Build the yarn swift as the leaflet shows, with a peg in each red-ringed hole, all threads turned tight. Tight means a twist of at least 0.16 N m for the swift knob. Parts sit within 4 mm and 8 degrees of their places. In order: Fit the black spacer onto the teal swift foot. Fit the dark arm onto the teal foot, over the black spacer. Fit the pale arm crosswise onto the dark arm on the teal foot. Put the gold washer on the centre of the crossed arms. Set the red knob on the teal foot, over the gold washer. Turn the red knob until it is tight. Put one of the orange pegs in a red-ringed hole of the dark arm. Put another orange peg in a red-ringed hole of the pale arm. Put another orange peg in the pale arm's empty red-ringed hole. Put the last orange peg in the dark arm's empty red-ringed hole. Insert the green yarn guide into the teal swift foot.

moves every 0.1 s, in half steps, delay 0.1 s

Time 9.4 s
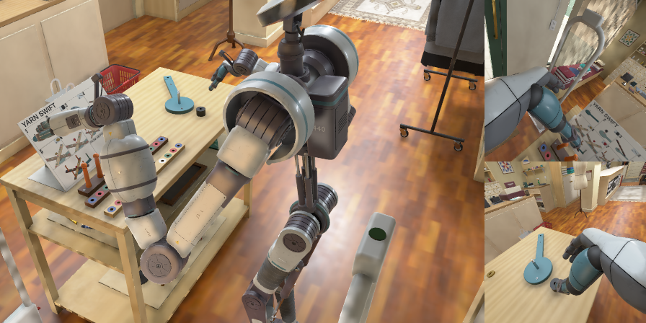C537 R468758726441580506514503599058t521519653i530597654m506598654e600761672 L367700557460557572583490554119t521514652i530370654m506370654e449761477

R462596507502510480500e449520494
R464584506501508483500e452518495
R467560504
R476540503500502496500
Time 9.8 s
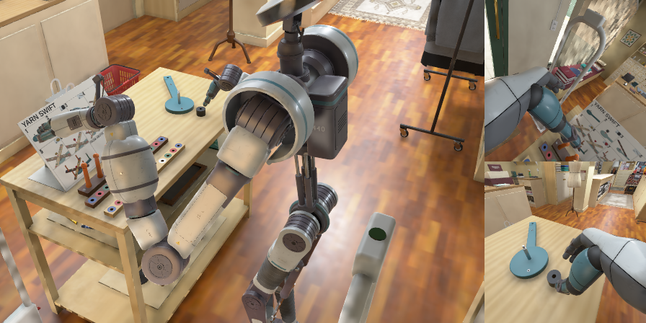C537 R462774728450586509519501598058t521519653i530597654m506598654e592764671 L367700557460557572583490555119t521514652i530370654m506370654e449761477

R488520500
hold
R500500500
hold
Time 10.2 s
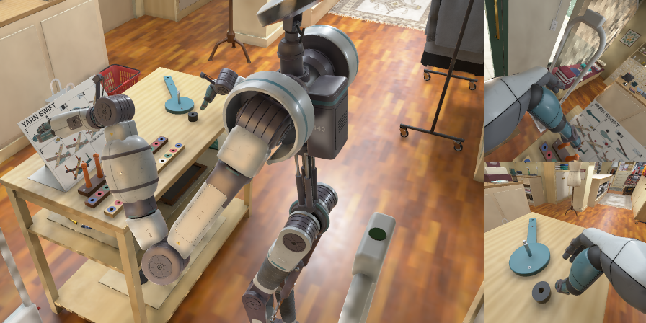C537 R460778728451587509520501598058t521519653i530597654m506598654e589766670 L367700557460557572583490555119t521514652i530370654m506370654e449761477

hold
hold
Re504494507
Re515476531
